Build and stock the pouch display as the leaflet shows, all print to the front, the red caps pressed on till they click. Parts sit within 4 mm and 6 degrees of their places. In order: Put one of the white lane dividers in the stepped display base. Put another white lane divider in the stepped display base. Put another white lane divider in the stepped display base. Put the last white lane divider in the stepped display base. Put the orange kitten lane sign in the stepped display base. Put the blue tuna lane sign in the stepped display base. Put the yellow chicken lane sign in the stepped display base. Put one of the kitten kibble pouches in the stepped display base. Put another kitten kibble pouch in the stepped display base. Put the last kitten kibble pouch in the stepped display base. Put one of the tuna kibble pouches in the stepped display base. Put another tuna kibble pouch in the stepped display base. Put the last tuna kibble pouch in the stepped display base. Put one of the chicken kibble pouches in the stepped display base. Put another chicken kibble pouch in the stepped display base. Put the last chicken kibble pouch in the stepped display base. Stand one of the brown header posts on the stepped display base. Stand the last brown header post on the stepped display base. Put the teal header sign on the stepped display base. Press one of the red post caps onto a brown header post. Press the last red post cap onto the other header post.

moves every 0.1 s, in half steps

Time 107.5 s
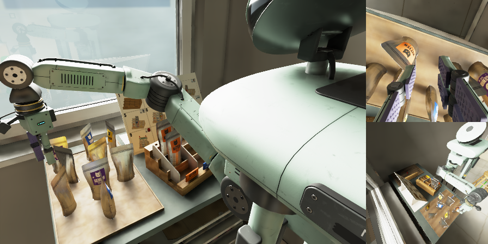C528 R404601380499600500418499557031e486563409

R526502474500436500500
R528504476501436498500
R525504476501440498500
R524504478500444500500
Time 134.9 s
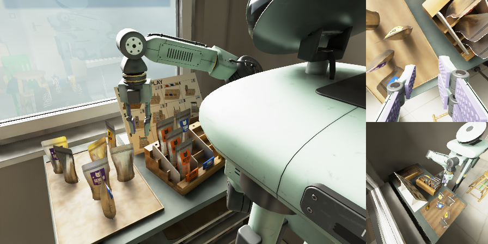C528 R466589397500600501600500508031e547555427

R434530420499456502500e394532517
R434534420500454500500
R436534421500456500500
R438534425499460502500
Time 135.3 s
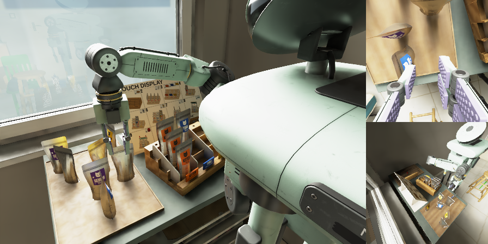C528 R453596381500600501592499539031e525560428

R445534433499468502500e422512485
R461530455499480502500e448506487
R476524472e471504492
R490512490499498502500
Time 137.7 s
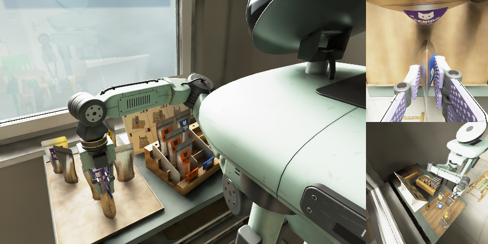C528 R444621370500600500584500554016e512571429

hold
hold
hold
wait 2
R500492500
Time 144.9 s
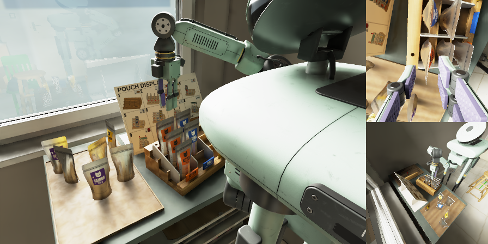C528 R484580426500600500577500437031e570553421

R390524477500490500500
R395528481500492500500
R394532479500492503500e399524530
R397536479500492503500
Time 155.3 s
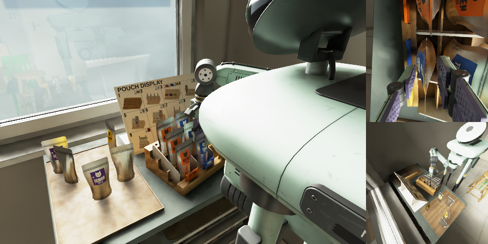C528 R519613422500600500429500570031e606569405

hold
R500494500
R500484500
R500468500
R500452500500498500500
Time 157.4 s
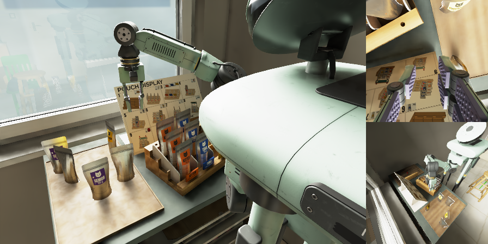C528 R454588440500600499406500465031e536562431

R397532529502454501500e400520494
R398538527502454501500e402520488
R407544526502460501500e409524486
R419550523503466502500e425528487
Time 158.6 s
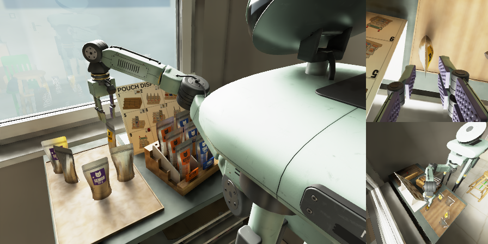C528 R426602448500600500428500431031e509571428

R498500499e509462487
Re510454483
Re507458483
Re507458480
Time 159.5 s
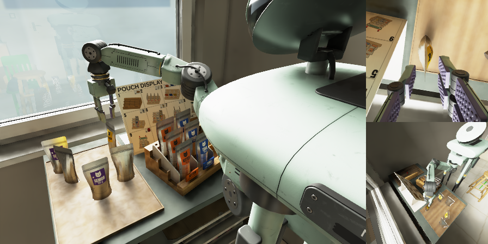C528 R426602447500600500428500431031e511560423

R504530505e507526518
R504548505
R502558504500502500500
R502562501
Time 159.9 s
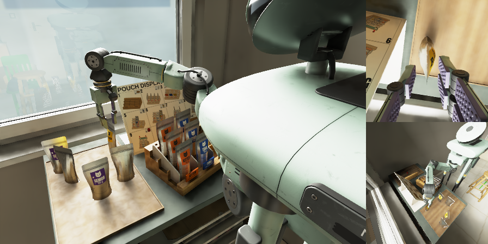C528 R426611448500600500428500431031e513565427

R500556500
R500544500
R500528500
R500514500
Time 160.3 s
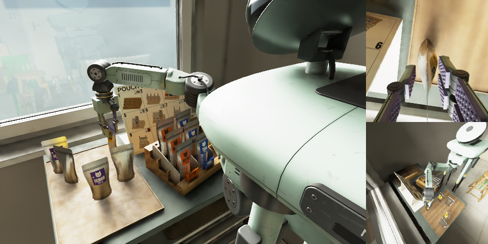C528 R426620448500600500427500431031e514569429

hold
hold
R500500500500500500482
hold
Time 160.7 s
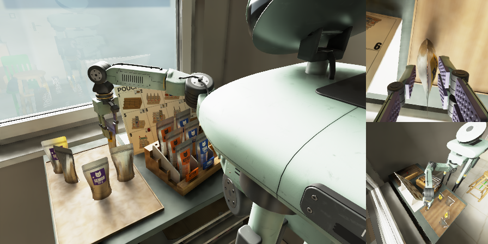C528 R426621448500600500427500431029e514570429

hold
hold
hold
hold
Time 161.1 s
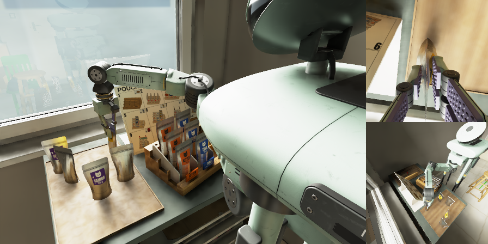C528 R426621448500600500427500431014e514570429

hold
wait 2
R500490500e499488494
R500478500500498500500
R500450500500492500500
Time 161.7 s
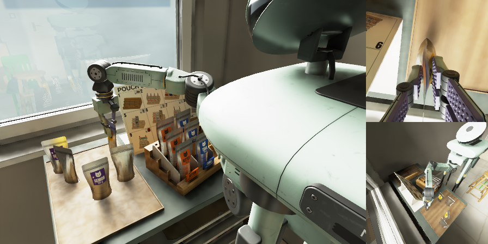C528 R426619448500600500428500431014e514568429

R501424498500484500500
R507402500500472500500e491464479
R517394500500462500500e495458476
R535390503502456501500e513456482
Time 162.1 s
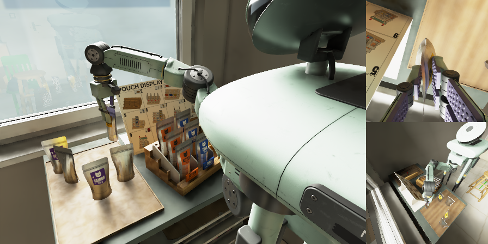C528 R428601448500600500441500419014e512562425

R554398504503454502500e537458490
R574418507505454504500e566462498
R589434508506454502500e582480510
R602446510506454502500e593496518
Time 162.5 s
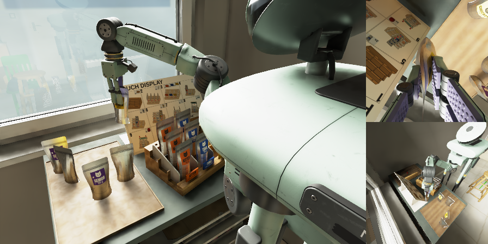C528 R442583450497600503471502404014e525555424

R606458511506456502500
R612468510506456499500
R613476508504454495500
R613484508502454494500e592510500
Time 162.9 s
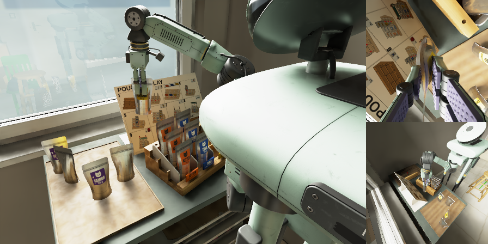C528 R464575451495600506503506400014e545555427

R616490510501456496500e597504489
R616496510501456496500e598506485
R617500509504454495500e598518485
R615508509508454496500e597530486
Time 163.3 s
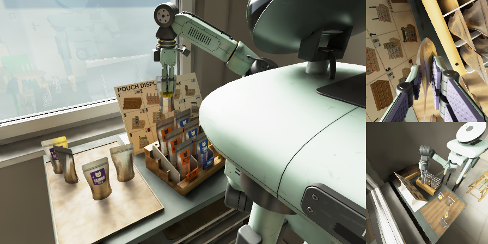C528 R488574454496600507534508406014e565557425

R616516510511456495500e601538480
R613532511508456493500e601522463
R603548508499456492500e589518459
R575564505487464491500e562520473
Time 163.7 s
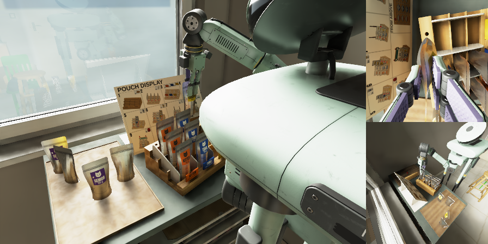C528 R510580456496599511562511422014e585563419

R548570503480476493500e535516486
R522560501485488494500e516510495
R508540499492496497500e507510500
R501520498
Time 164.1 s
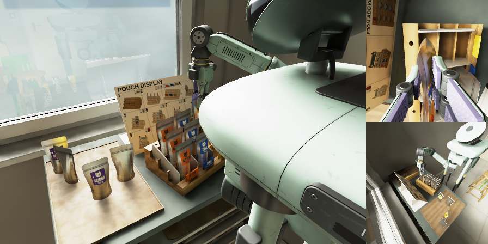C528 R516591456499600501571501429014e590566417

R502508501498500499500
hold
hold
R498508499500504503500
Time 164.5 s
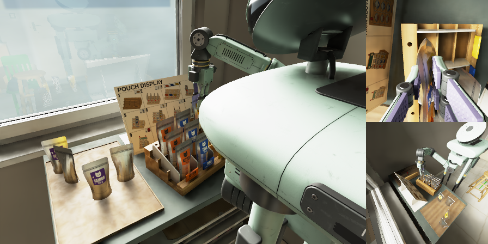C528 R517593456500600500571500429014e591566417

R497520500500508503500
R499532502499508504500
R502536501499506502500
R500536500499504502500e511516498
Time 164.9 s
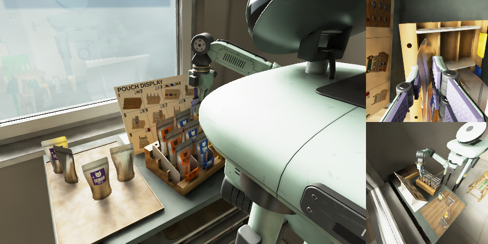C528 R516597456498600500568501426014e593570417

R498534499e510512497
R500526500
R500516500500500500517
R500508500
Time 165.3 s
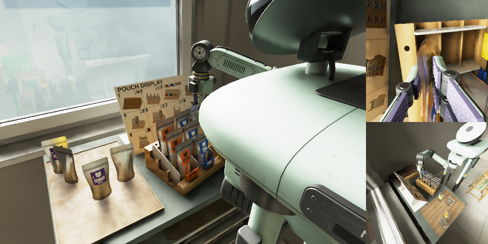C528 R516604456497600500567501426017e594572417

R500502500
hold
hold
hold
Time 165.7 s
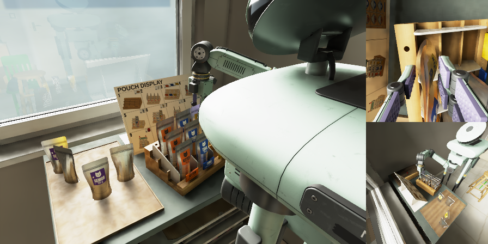C528 R516604456497600500567501425031e594572417

R500498500500498500500
R500492500501496498500
R500484500501494498500
R500480500500494497500
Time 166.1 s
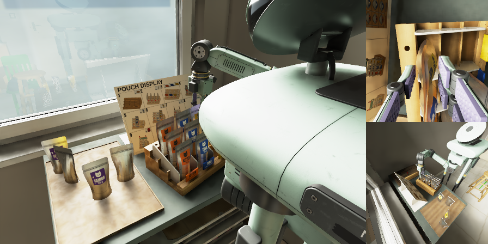C528 R516603456498600500568501427031e593572418

R500484500500494497500
hold
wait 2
R500500500
hold
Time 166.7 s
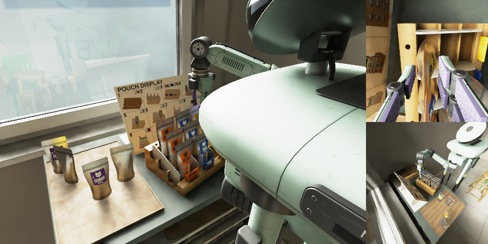C528 R516601456499600500570500429031e592571418

R498506499
R497514498
R495518496
R497518498
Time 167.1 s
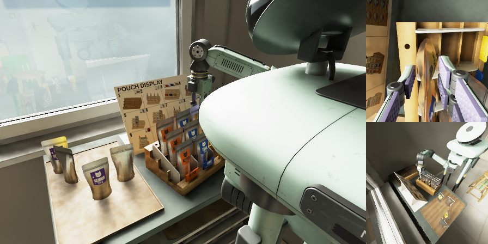C528 R516603456499600500570500429031e593572418

Re501498498
hold
R498500499
R497500500500500500482
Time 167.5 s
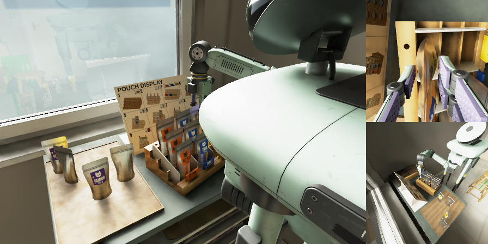C528 R515604455500600500570500429031e593572418

hold
hold
hold
hold
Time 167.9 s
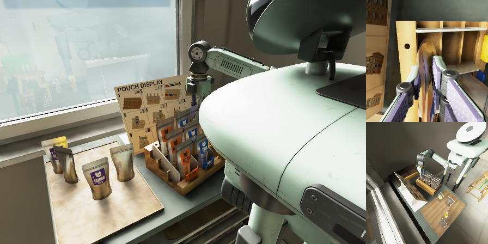C528 R515604456500600500570500429014e592571418

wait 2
R503496500
R502494501
R505494504
R506498505
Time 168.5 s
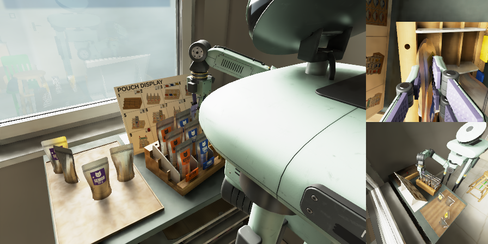C528 R516603456500600500570500429014e593571418

R508504503
R503506502500500500517
R500506500
R500502500
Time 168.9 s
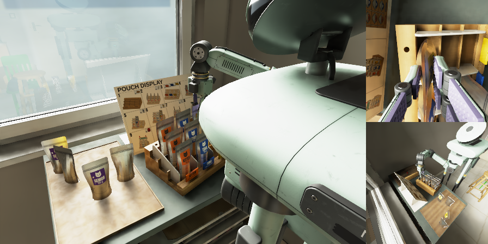C528 R517604456500600500570500429017e593572418

hold
hold
hold
R500498500
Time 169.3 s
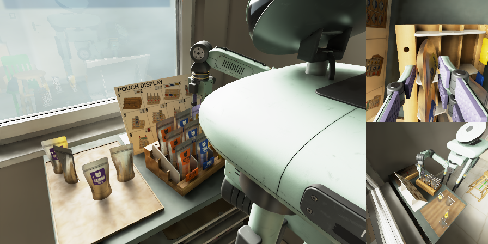C528 R517604456500600500570500429031e593572418

R500492500
R501484498
R501482498
R501486498
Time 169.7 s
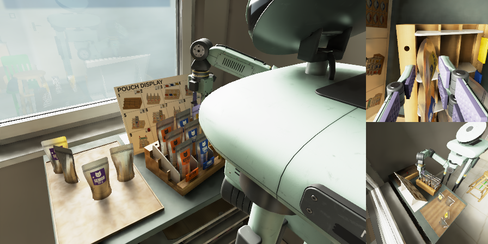C528 R517602456500600500570500429031e593571418

R500492500
hold
hold
hold
R500508500500504500500
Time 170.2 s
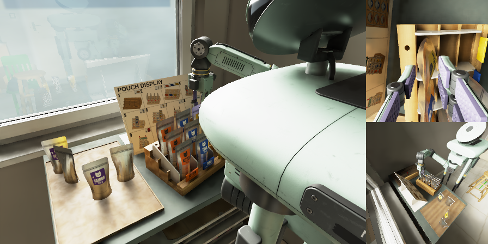C528 R517601456500600500570500429031e593571418

R498514499500508500500
R498518499500510500500
R498516499501510498500e505498496
R500510500e504494495
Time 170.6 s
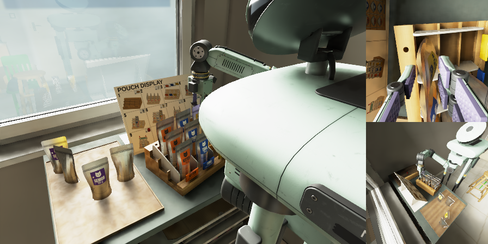C528 R517604456500600500566500425031e593571418

hold
hold
R500500500500500500482
hold
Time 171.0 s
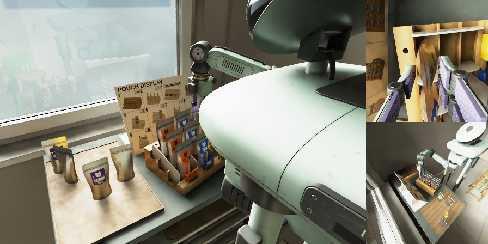C528 R517604456500600500565500424029e593571417

hold
hold
hold
hold
hold
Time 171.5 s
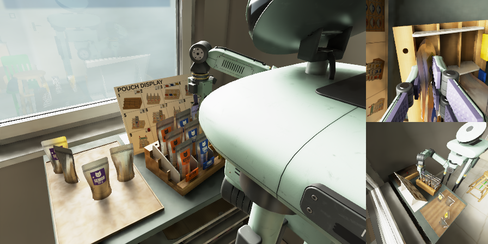C528 R517604456500600500565500424014e593571417

R500496500500496500500
R499494502500490500500
R499498502499488502500
R499504502499490502517
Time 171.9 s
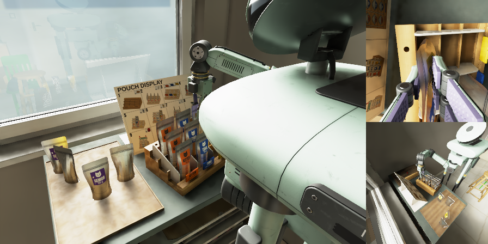C528 R517604456500600500570500428014e593571418

R502504501500494500500
hold
hold
hold
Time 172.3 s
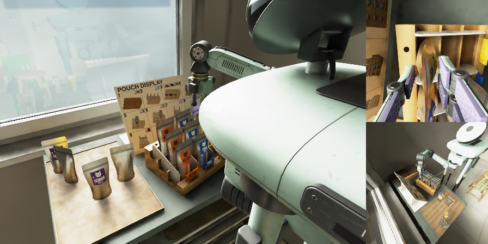C528 R517604456500600500571500430031e593572418

hold
hold
R500492500
R501484498
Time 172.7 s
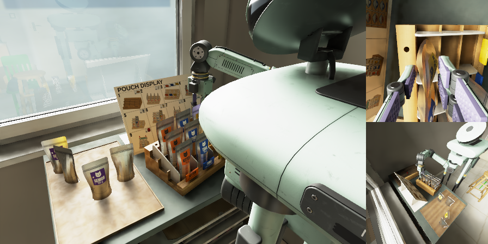C528 R517603456500600500571500430031e593572418

R501482498
R501486498
R500492500
hold
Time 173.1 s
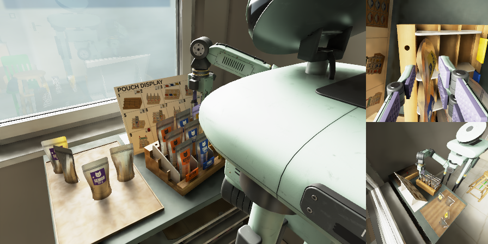C528 R517601456500600500571500430031e593571418

hold
hold
R500494500
R500484500
R500468500e494480495
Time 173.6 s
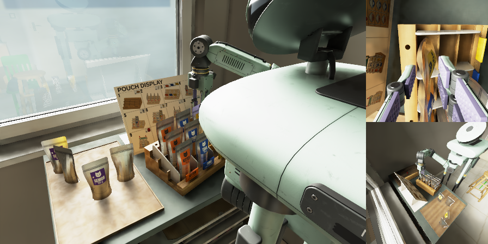C528 R517599456500600500571500430031e592570418

R498454499503500502500e491470491
R492428497516500505500e499462482
R486408492530500507500e502456474
R466404478531500508500e493452475
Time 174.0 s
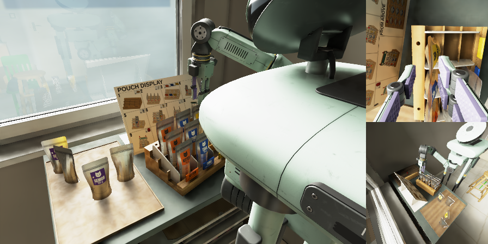C528 R515583455496599514571512430031e592563414

R444420462523500509500e476466495
R425450450507502508500e457472511
R412474441495506504500e440480528
R410498437484510501500
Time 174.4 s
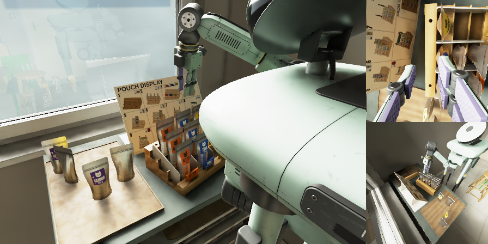C528 R499573444493598518568518429031e584556415

R408514433477512498500
R411526435476514495500e426478520
R413530436482514494500e421492527
R413534436486514495500e419506533
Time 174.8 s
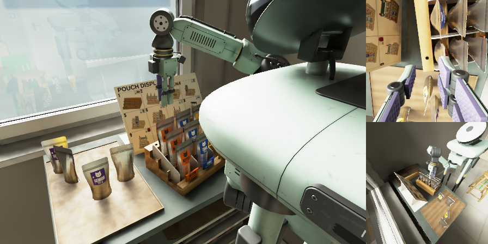C528 R484578432497600506562506422031e568553421

R412538438490514497500e418510532
R413542439494514498500e416518530
R415542440497514498500e419516523
R416548442497514500500e421512517
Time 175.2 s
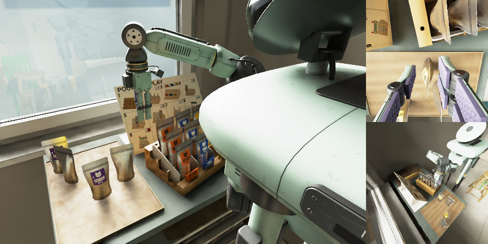C528 R464587418500600500553500415031e551556427

R418552443499514502500e421524519
R428556450499514502500e427530519
R437560457499512502500
R458552472
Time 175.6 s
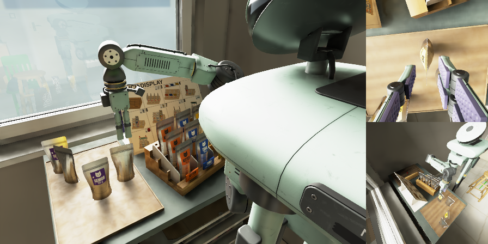C528 R450599408500600500545500411031e536560429

R481538486500504503500
R494520498
hold
R500500500500498500500
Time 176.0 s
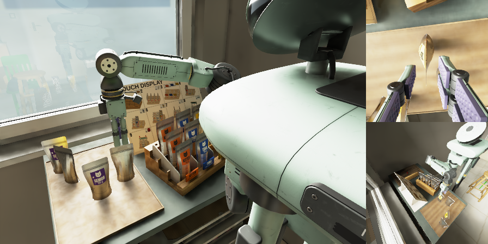C528 R448602407499600500544500410031e534562430

hold
hold
R502514501
R502530504500502500500
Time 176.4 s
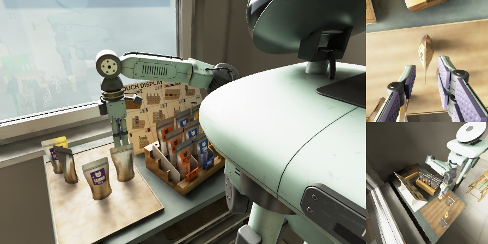C528 R449604407500600500545500410031e534562430

R502548504e509516509
R502558504e509518509
R502562501e507524510
R500556500e502526511
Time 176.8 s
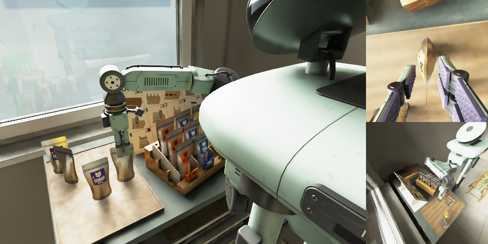C528 R449616408500600500544500410031e535566432

R500542500e501520508
R500530500e501512506
R500514500
hold
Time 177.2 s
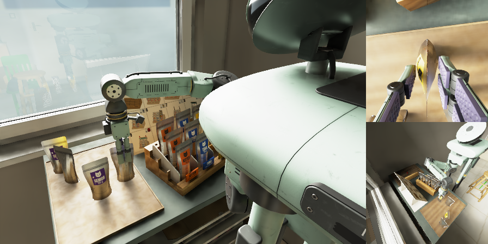C528 R449621408500600500544500410031e535569434

hold
R500500500500500500482
hold
hold
hold
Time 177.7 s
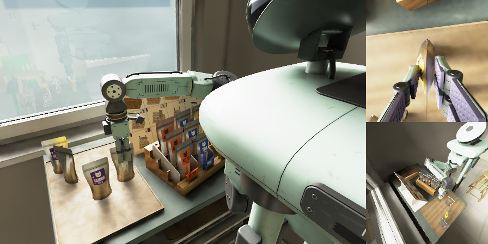C528 R449621408500600500544500410018e535569434

hold
hold
hold
hold
